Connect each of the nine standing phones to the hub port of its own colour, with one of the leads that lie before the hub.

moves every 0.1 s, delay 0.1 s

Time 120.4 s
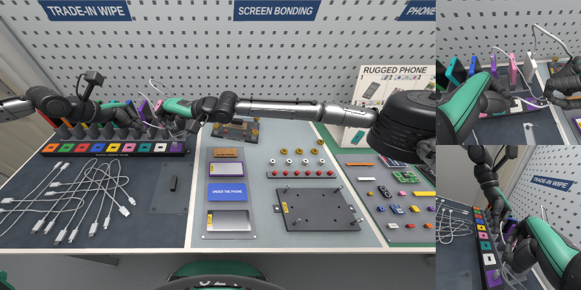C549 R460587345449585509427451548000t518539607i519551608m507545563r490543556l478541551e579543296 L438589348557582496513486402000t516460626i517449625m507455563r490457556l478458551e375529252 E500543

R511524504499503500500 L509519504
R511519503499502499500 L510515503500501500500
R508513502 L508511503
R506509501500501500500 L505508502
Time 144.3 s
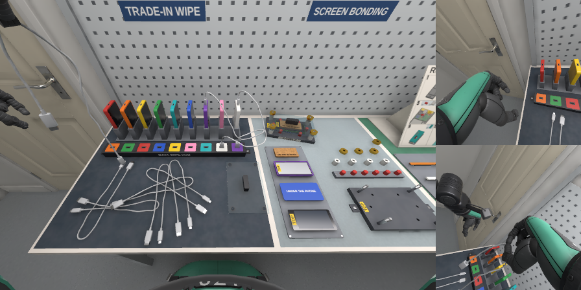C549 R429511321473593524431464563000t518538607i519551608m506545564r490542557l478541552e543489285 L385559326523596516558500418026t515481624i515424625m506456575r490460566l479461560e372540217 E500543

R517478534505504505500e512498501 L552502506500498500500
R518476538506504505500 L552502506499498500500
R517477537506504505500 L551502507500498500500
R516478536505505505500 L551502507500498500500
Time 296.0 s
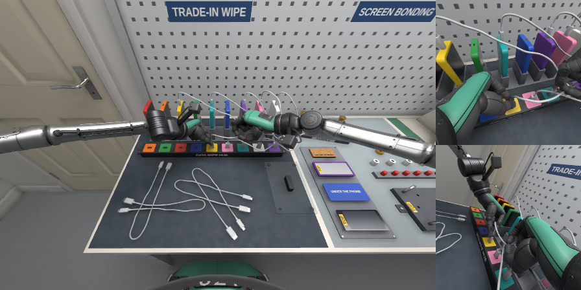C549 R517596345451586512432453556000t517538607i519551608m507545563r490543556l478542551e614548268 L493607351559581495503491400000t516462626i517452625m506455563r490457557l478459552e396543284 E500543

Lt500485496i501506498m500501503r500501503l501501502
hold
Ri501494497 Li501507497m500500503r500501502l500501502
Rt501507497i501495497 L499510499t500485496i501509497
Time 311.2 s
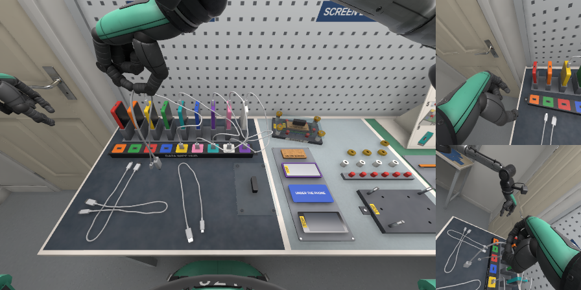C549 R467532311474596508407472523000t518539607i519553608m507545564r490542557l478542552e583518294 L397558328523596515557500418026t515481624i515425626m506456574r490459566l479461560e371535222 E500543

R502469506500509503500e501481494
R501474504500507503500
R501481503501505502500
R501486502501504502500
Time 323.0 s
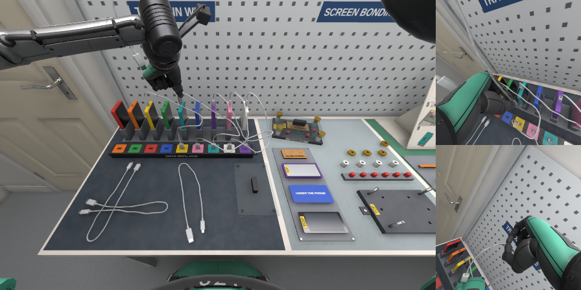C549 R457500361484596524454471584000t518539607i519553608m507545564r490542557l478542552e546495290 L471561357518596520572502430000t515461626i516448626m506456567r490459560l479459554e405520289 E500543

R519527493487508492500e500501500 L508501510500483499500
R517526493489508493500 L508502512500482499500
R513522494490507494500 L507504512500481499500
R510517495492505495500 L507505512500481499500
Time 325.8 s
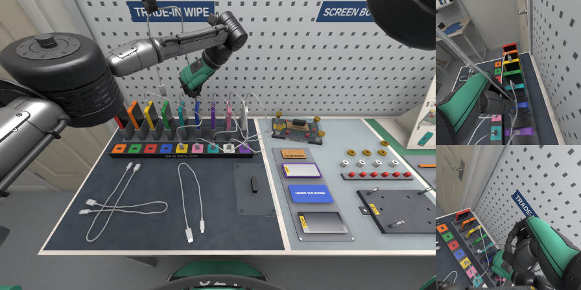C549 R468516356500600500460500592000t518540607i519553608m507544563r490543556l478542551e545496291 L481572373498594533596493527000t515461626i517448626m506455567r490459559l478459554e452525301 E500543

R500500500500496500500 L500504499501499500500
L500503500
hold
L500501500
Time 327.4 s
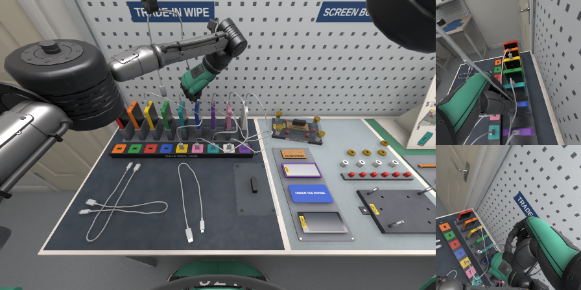C549 R467516356500600500456500590000t518540607i519552608m507544563r490543556l478542551e546497292 L481575373497594534596493528000t515461626i517449625m506455565r490458558l479459553e451527301 E500543

L500508500
R500500501 L500510501m500500498l500500499
L500511502i502519492r500500499
L500513503
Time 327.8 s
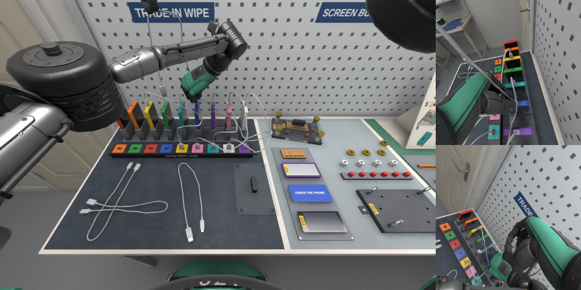C549 R467516356500600500456500590000t518540607i519553608m507544563r490543556l478542551e545497292 L481575373497594535596493528000t517460626i519449626m506455563r490457557l478458551e451528302 E500543

L500515503t500483494i501515494
L499517504t500483495i502514495m500500501r500500501l501500501
Lt501482494i503515494m500500502
L497515506
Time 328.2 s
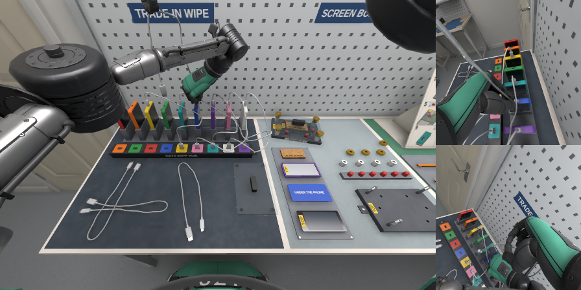C549 R467515356500600501456499590000t518540607i519553608m507544563r490543556l478542551e545497293 L482576373497594535596492528000t516463626i519452625m506455563r490457557l478458551e451528303 E500543

Lt500476492i499512494
Lt500480494i496504498
Lt501482495i497502499m500500501r500501501l500501501
Lm500501502r500501502l500501502
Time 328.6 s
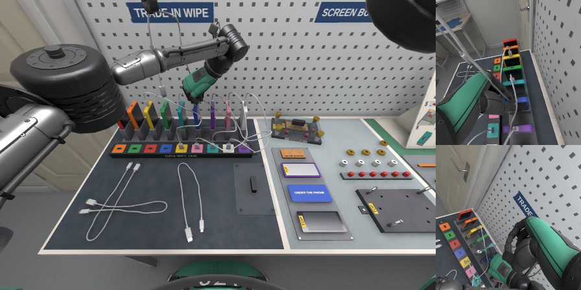C549 R467516356500600500456500590000t518540607i519553608m507544563r490543556l478542551e545497292 L482577373497593535596492528000t513466627i520456623m506455565r490457557l479459552e451528302 E500543

hold
Lm500500502r500501502l501500502
hold
hold
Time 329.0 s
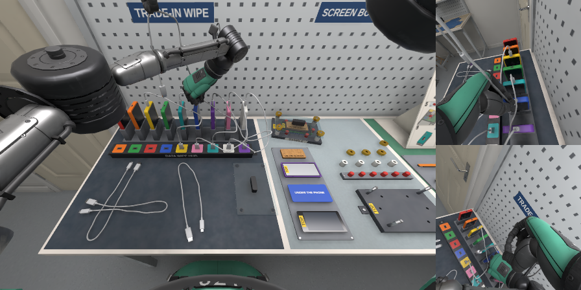C549 R467516356500600500456500590000t518540607i519553608m507544563r490543556l478542551e545497292 L482577373497594535596492528000t511468627i519458622m506456567r490459560l479459554e451529302 E500543

L491506502
L488502501
L489500502
L494500502
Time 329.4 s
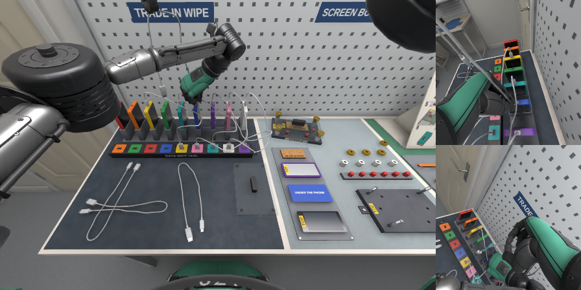C549 R467516356500600500456500590000t518540607i519553608m507544563r490543556l478542551e545497292 L480576373497594535596492528000t511466627i519457623m506456567r490459560l479459555e449528302 E500543

L498500502
Lm500500501
L499502501
L498504500
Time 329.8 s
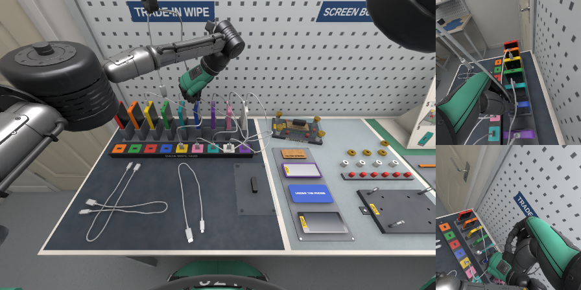C549 R467516356500600500456500590000t518540607i519552608m507544563r490543556l478542551e545497291 L480575372497594534596492528000t510465626i518455624m506456568r490459560l479459555e449527302 E500543

L498506501
L497508501
L497510502e500501500
L497512503
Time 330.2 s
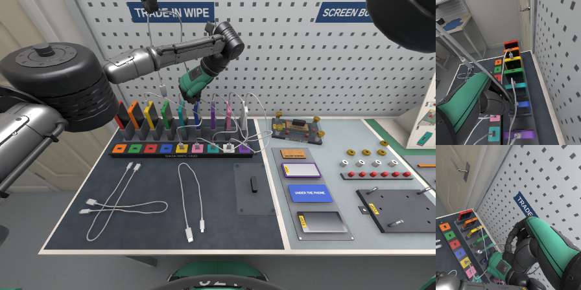C549 R467516356500600500456500590000t518540607i519552608m507544563r490543556l478542551e545497292 L480576373497594535596492528000t510465626i518455624m506456568r490459560l479459555e448528302 E500543

L497514504
L497516504
hold
hold
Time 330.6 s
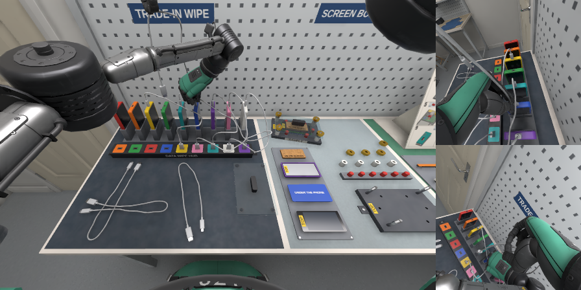C549 R467516356500600501456500590000t518540607i519552608m507544563r490543556l478542551e545497293 L479576373497593535596492528000t510465626i518455624m506456568r490459560l479459555e448527303 E500543

hold
L497516506
L497517506
L497518506
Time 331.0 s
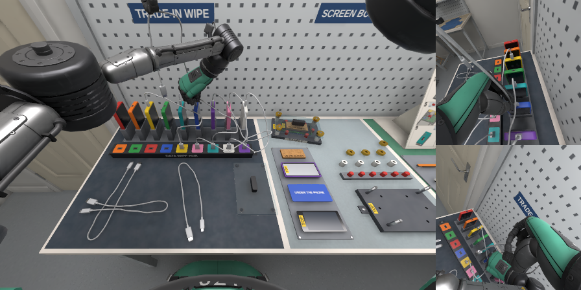C549 R467516356500600501456500590000t518540607i519552608m507544563r490543556l478542551e545497293 L479576373497593535596492528000t510466626i518455624m506456568r490459560l479459555e448528303 E500543

hold
L498518506
hold
hold
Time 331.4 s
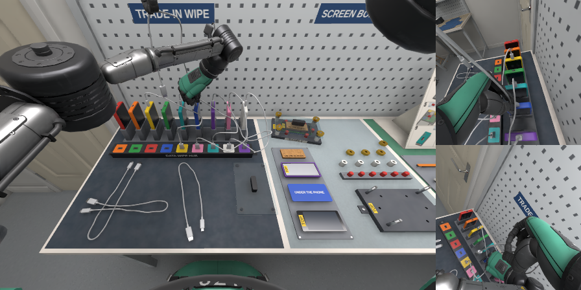C548 R467515356500600501456499590000t518540607i519552608m507544563r490543556l478542551e545497293 L479576373497593536596492528000t510466626i518455624m506456568r490459560l479459555e447528303 E500543

hold
L499514506
L499511505
L499508504
L499505503
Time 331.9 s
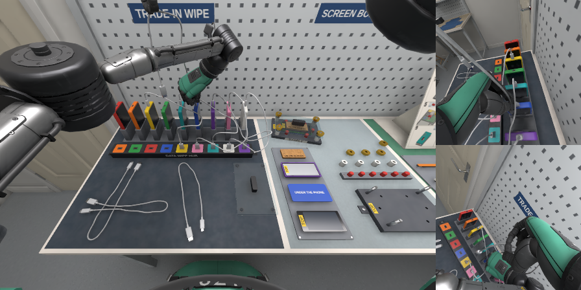C549 R467516356500600501456500590000t518540607i519552608m507544563r490543556l478542551e545497293 L479576373497594535596492528000t510465626i518455624m506456568r490459560l479459555e447528303 E500543

L499503501m500500499
L499500500
L499498500
L499496500
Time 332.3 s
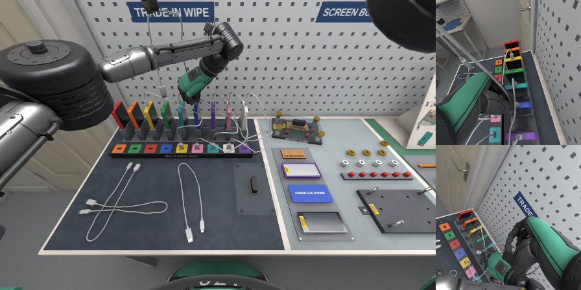C549 R467516356500600500456500590000t518540607i519552608m507544563r490543556l478542551e545497292 L479576371497594534596492528000t510465626i518454624m506456568r490459560l479459555e447527302 E500543

L499495500
L499495499i500505498m500500499r499499499l500500499
Lt505485497i500503499
L500498500
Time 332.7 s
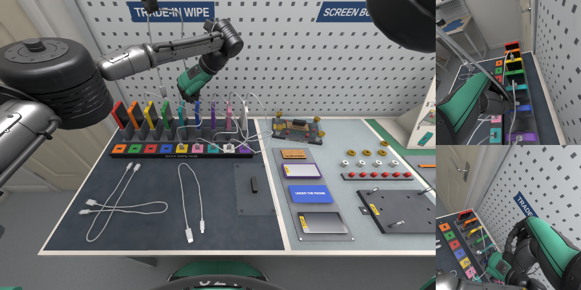C549 R467516356500600500456500590000t518540607i519552608m507544563r490543556l478542551e546497291 L479574371497594534596493528000t510465626i518454624m506456567r490459560l479459554e447526302 E500543

hold
hold
Lt505483496i500505498
hold
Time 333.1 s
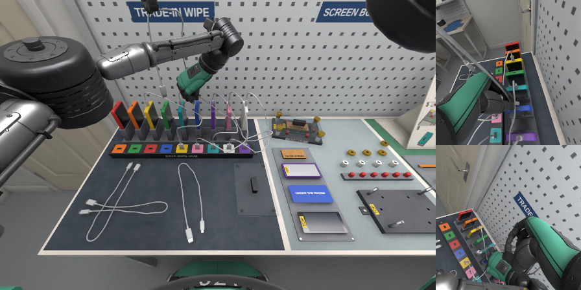C549 R467516356500600500456500590000t518540607i519552608m507544563r490543556l478542551e546497291 L479574371497594534596493528000t510464626i518453624m506456566r490458559l479459554e447526302 E500543

hold
hold
hold
hold
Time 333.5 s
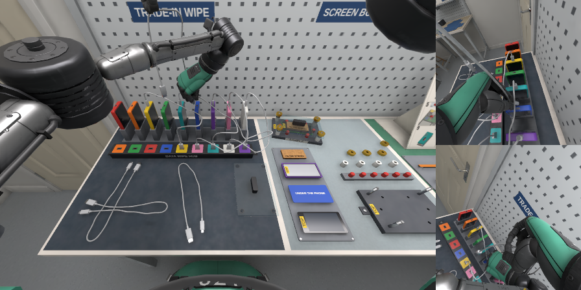C549 R467516356500600500456500590000t518540607i519552608m507544563r490543556l478542551e546497291 L479574371497594534596493528000t509464626i517452624m506456566r490458559l479459554e447526302 E500543

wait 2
R501494499501499501500 L500495498
R501489497t500506496i501494496 L500490496t506485497i501505498m500500501
R502482496503499502500i501495497 L499484494499502500500r500500501l500500501
R502481495504498503500 L498482492499505501500
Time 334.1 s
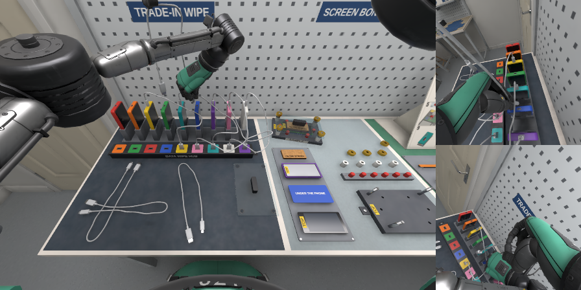C549 R468513356499600501455499589000t518540607i519553608m507544563r490543556l478542551e546497291 L479571370497594534596493528000t509463626i517452625m506456567r490458559l478459554e446525301 E500543

R501484495505498504500t500505497 L496486491497509501500e484488498
R500490496506497504500 L495492491496512502500e482486497
R500492496507497505500e518496499 L493495492495515502500e481484496
R500492496508496505500 L493495492494517502500e479482494
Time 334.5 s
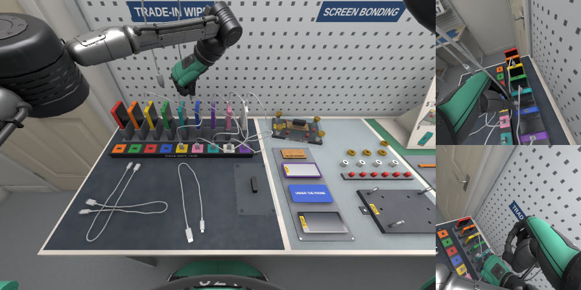C549 R468507354494599509452489587000t518540607i520552608m507544563r490543556l478542551e550495291 L477566367500595530599496515000t509463626i517451625m506456567r490458560l478459555e441520301 E500543

R500491496509496506500 L492494491494518502500e479481493
R500492496509496506500m500500501l501500501 L492495490494518502500t506485496i501507497e481479492
R500491497509496507500r500500501 L492495490494518502500t506486497i501506498e482479491
R500489498509496507500 L493495491494517502500t506485497i501507498
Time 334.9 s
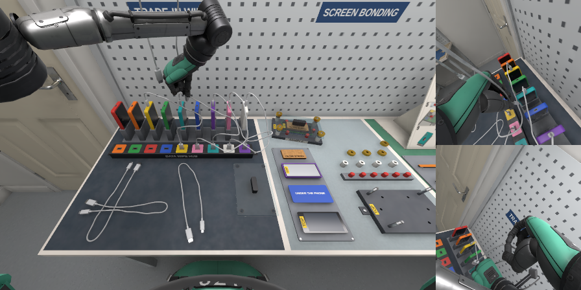C549 R467504354485597521449474582000t518540607i520552608m507544564r490543556l478542551e558494290 L475564364504597522599499490000t509463626i517451625m506456567r490458560l478459555e432513298 E500543

R500488498509496507500 L493495491494517502500t506486497i501506498
R500486498509496506500 L493495492495516502500
R501486498509496506500 L494495492495515502500
R501487499509496506500 L495496493496514502500
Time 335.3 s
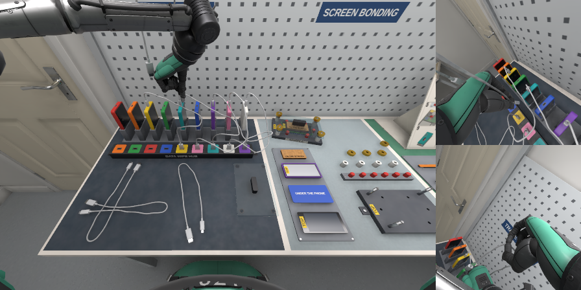C549 R467499353475591532448460575000t518540607i520552608m507545564r490543557l479542552e565495290 L472563360505599514594500467000t511462626i518452624m506456567r490458560l478459555e425509295 E500543

R501489500508496505500 L496496494496512502500
R501491500507497505500 L496497495497510502500
R501492500506497504500 L496497496497508501500
R502493501504498503500 L497498497498507501500
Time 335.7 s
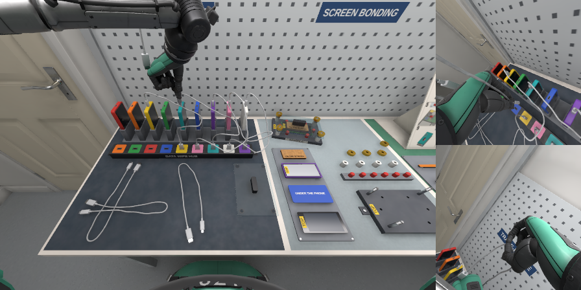C549 R467495354467585541447448567000t518540607i520552608m507545564r490543557l479542552e570496290 L470561357504600508588501452000t511462626i518452624m506456567r490458560l478459555e419508293 E500543

R501495500503498502500 L498498497498505500500
R500497500502499502500 L499499498499503500500m500500501
L500499499t505492498i500499500m500501502r500501501l501501501
Lt504502499i498489501m500501505r500502503l501502503
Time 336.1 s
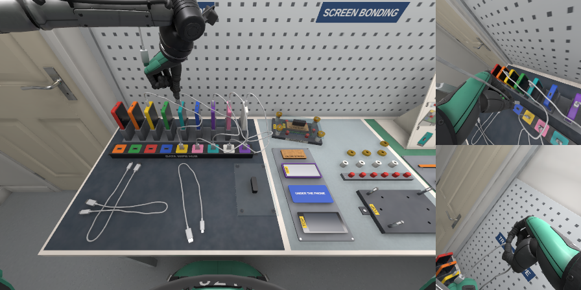C549 R467493354464583543447444564000t518540607i520552608m507545564r490543557l479542552e572498290 L469561356504600506584500446000t511462626i518452624m506456568r490458560l478459555e417508292 E500543

Lt504509498i497482501m500500506r500501505l501501504
Lt504510498i497481500
Lt502510498i498487499r500500502l500500502
Lt501504499i500495500r500500501
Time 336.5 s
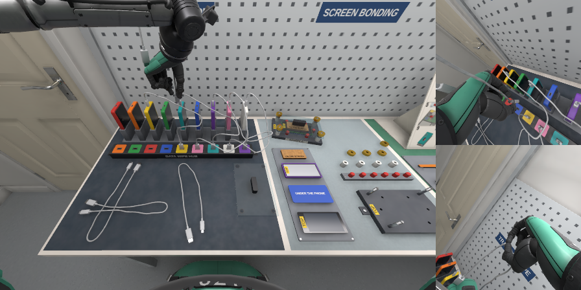C549 R467493354464583543448444564000t518540607i520552608m507545564r490543557l479542552e572498290 L469561356504600506584500446010t515471624i515436625m506456574r490460565l479461559e417508292 E500543

Lt500501500i500500501
L499500499t500504501i500497501
L495500495t500509501i500492500
R500499499 L490499491500501500500t500508500
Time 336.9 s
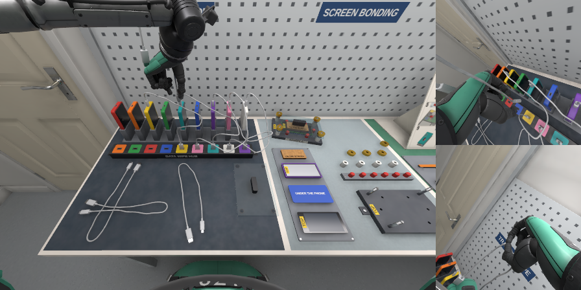C549 R467493354464583543448444564000t518540607i520552608m507545564r490543557l479542552e572498290 L469561356504600506584500446017t515475624i515431626m506456574r490460566l478461560e417508292 E500543

L484499485e481497489
L481500480501502499500e476496485
L483500472503506497500
L488499467505511496500
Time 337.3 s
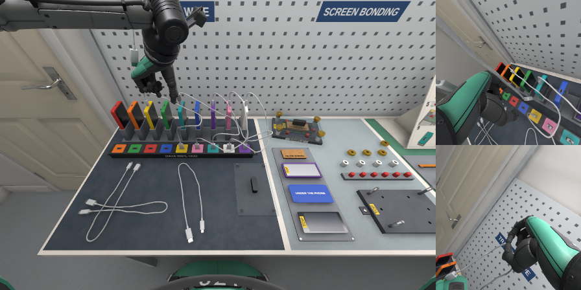C549 R467493354464583543448444564000t518540607i520552608m507545564r490543557l479542552e572498290 L462560350505600507583500444026t515482624i515425625m506456574r490460566l478461560e410507288 E500543

L494500465506513494500
L497500467507514494500
L499500472506513494500
L500500477505511495500
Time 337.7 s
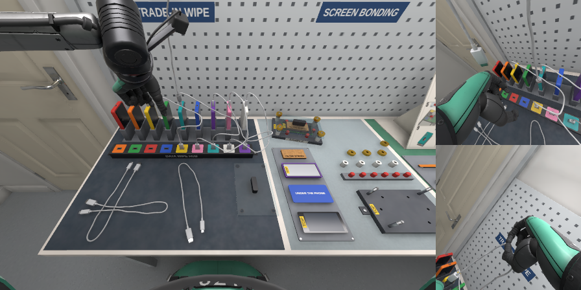C549 R467493354464583543448444564000t518540607i520552608m507545564r490543557l479542552e572497290 L460560337515598515571500430026t515482624i515425625m506456574r490460566l478461560e395509277 E500543

L500500483503507497500
L500500489502505498500
L500500494
hold
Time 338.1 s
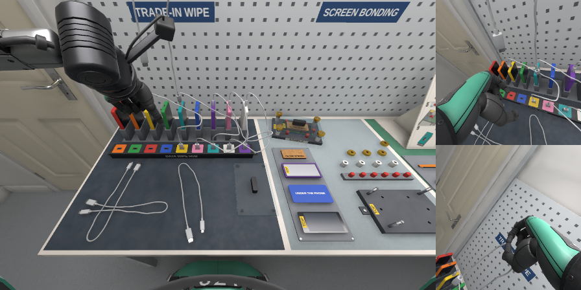C549 R467493354464583543448444564000t518540607i520552608m507545564r490543557l479542552e572497290 L460560331521596518564500423026t515482624i515425625m506456574r490460566l478461560e387513270 E500543

L501500500
hold
hold
hold
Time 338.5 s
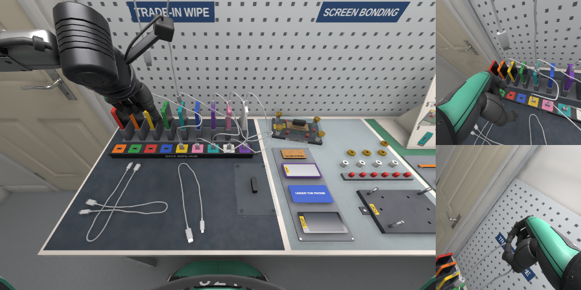C549 R467493354464583543448444564000t518540607i520552608m507545564r490543557l479542552e572497290 L460560330521596517564500423026t515482624i515425625m506456574r490460566l478461560e387513270 E500543

hold
hold
hold
hold
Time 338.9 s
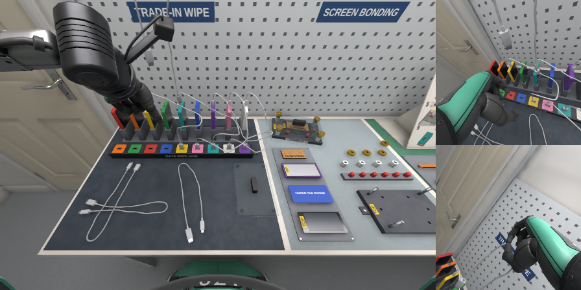C549 R467493354464583543448444564000t518540607i520552608m507545564r490543557l479542552e572497290 L460560330521596517564500423026t515482624i515425625m506456574r490460566l478461560e387513270 E500543

hold
hold
hold
hold
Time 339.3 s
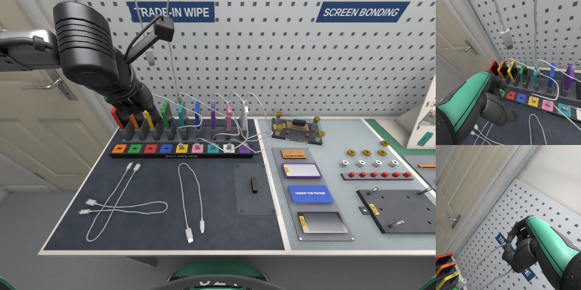C549 R467493354464583543448444564000t518540607i520552608m507545564r490543557l479542552e572497290 L460560330521596517564500423026t515482624i515425625m506456574r490460566l478461560e387513270 E500543

L502500506502502500500
L505500513504504501500e503497503
L508500522507506501500
L511499528508507502500
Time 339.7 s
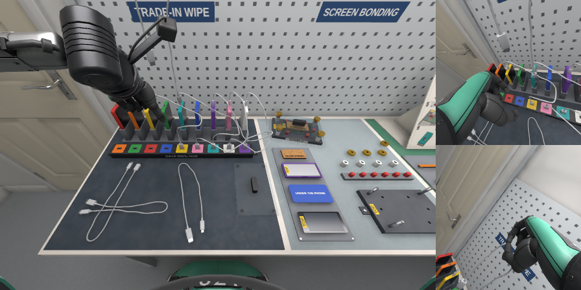C549 R467492354464583543448444564000t518540607i520552608m507545564r490543557l479542552e572497290 L461560334521596520561503421026t515482624i515425625m506456574r490460566l478461560e387512270 E500543

L512500530509507502500
L511500528509507502500
L511500525507506501500
L511499521505504501500t500497500i500502500e510497510
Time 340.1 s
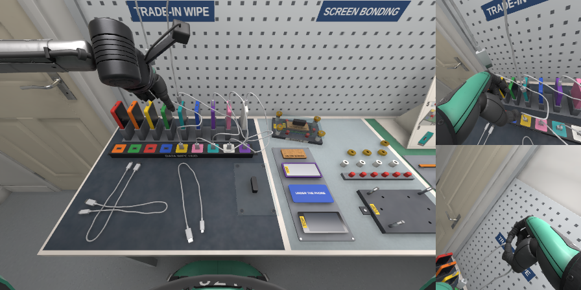C549 R467492354464583543448444564000t518540607i520552608m507545564r490543557l479542552e572497290 L466560346521593529553514416026t515482624i515425625m506456574r490460566l478461560e391513274 E500543

L511498516t500495500i500505500
L510498512502501500500
L508499509t500496500i500505500
L505499506t500499500i500502500
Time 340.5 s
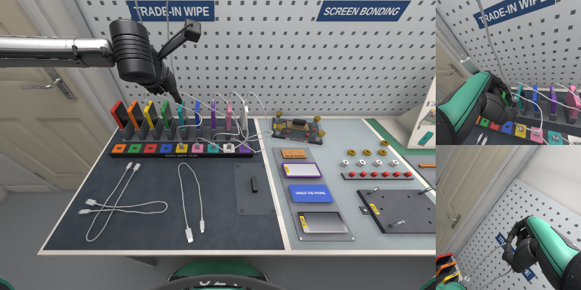C549 R467492354464583543448444564000t518540607i520552608m507545564r490543557l479542552e572497290 L470560352521593531550517415020t515477624i515429625m506456574r490460566l478461560e395511279 E500543

Lt500494499i500506499m500500498r500500499l501500499
Lt500501500i499500500m500501500r500500501l501500500
Lt500497499i500504499r500500499
Lt500501501i500499501m500500501r500500501
L500500500t500498500i500503500r500500499
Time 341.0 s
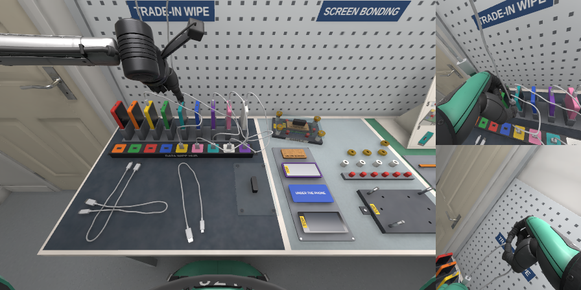C549 R467492354464583543448444564000t518540607i520552608m507545564r490543557l479542552e572497290 L471560354521592532550517415014t515474624i515433625m506457574r490460566l479461559e396511280 E500543

L498503502t500494499i501506499m500500498r500500498l500499498
L496506503t500501500i500499500m499500500r500500501l500500501
L497506502m500500501r500500501l500500501
hold
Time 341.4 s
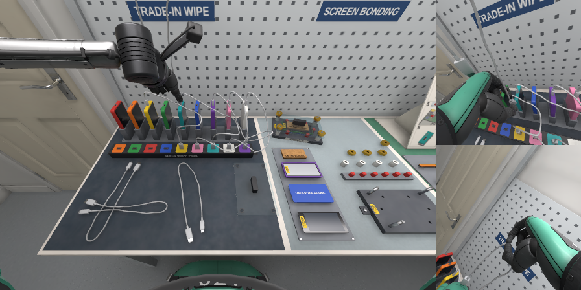C549 R467492354464583543448444564000t518540607i520552608m507545564r490543557l479542552e572497290 L470561354521592532550518415011t515472624i516435625m506457573r490460566l479461559e396512280 E500543

L500500500
hold
hold
hold
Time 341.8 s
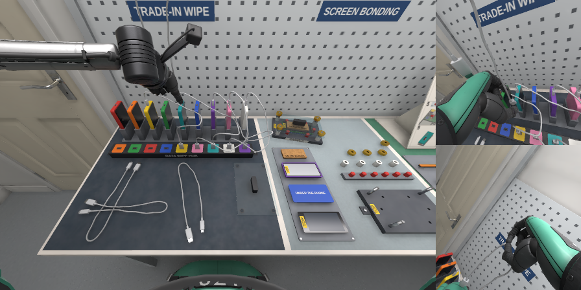C549 R467492354464583543448444564000t518540607i520552608m507545564r490543557l479542552e572497290 L470562355521592532550518415015t515475624i515432625m507457575r490460566l479461560e396513280 E500543

hold
hold
hold
hold
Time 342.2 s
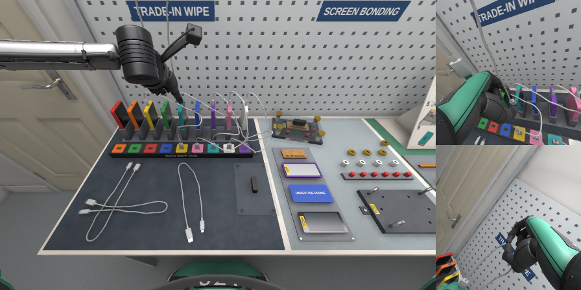C549 R467492354464583543448444564000t518540607i520552608m507545564r490543557l479542552e572497290 L470561355521592532550518415015t515475624i515432625m507457575r490460566l479461560e396513280 E500543

L499502501
L498505503
L497505502
hold
hold
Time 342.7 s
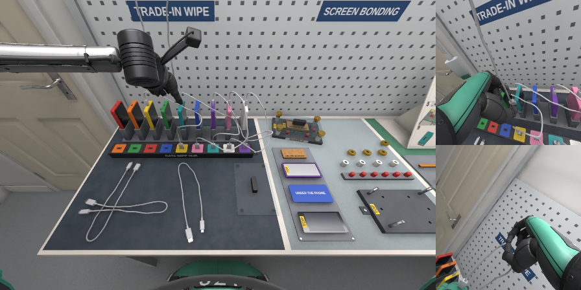C549 R467492354464583543448444564000t518540607i520552608m507545564r490543557l479542552e572497290 L470563355521592532550517415016t515475624i515432625m507457575r490460566l479461560e396513280 E500543

L501499500
hold
L502496498
L503494496
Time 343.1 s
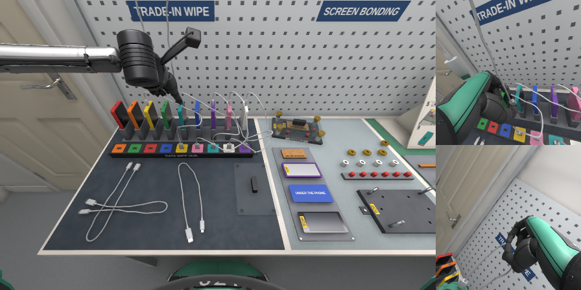C549 R467492354464583543448444564000t518540607i520552608m507545564r490543557l479542552e572497290 L470563355521592532550517415016t515475624i515432625m507457575r490460566l479461560e396513280 E500543

L504492495
L503492495
L502494497
hold
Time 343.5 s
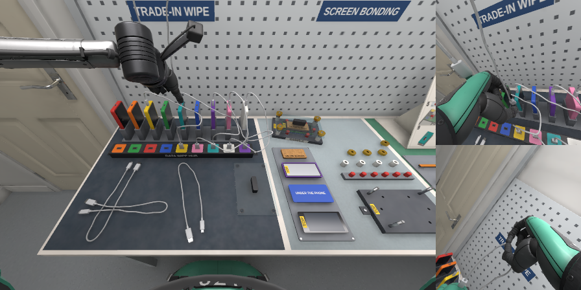C549 R467492354464583543448444564000t518540607i520552608m507545564r490543557l479542552e572497290 L471560353521592532550518415016t515475624i515432625m507457575r490460566l479461560e396512280 E500543

hold
hold
hold
hold
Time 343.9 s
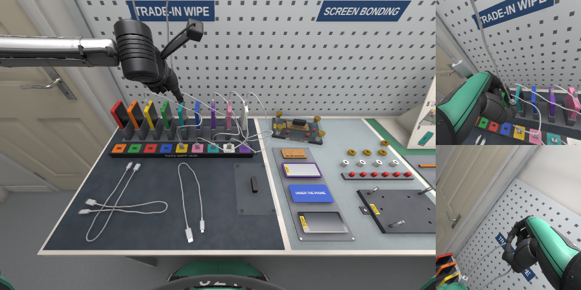C549 R467492354464583543448444564000t518540607i520552608m507545564r490543557l479542552e572497290 L471560353521592532550517415016t515475624i515432625m507457575r490460566l479461560e396512280 E500543

hold
Lt500499500i500501500
L500500499t500495499i500506499m500500499r500500499l500500499
Lt500498500i500502500m499500500r500500501l501500500
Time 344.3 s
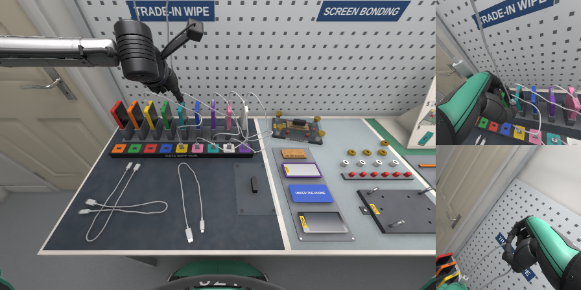C549 R467492354464583543448444564000t518540607i520552608m507545564r490543557l479542552e572497290 L471560353521592532550517415015t515474624i515433625m507457574r490460566l479461560e396512280 E500543

Lt500498500i500502500r500499500l501500500
Lt500495499i500505499m500500498r500500499l500500499
Lt500501500i500501500m501500500r500500499l499500500
Lt500497500i500504499m500500499l500500499
